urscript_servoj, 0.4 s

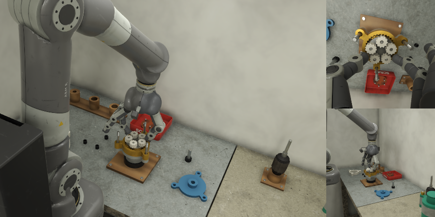R joints 8 -2 -4 131 -13 61 -128, 409 -57 133, -1 6 -100, -13 99 6, 51, tips 0 -38 175, 30 99 174, 0 36 177, -30 99 174. Torso joints 654. Camera -376 -415 853, 77 28 -58, 41 -90 11
servoj([0.1393, -0.0283, -0.0635, 2.2835, -0.2198, 1.0606, -2.2348])
rq_move(169)
set_thumb([0.000, -0.038, 0.175])
set_index([0.030, 0.099, 0.174])
set_middle([0.000, 0.036, 0.177])
set_ring([-0.030, 0.099, 0.174])
set_torso([0.654])

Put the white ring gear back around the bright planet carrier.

servoj([0.1071, -0.1310, -0.0239, 2.2332, -0.2874, 1.2415, -2.1924])
rq_move(84)
set_thumb([0.000, -0.063, 0.176])
set_index([0.030, 0.123, 0.158])
set_middle([0.000, 0.062, 0.178])
set_ring([-0.030, 0.123, 0.158])
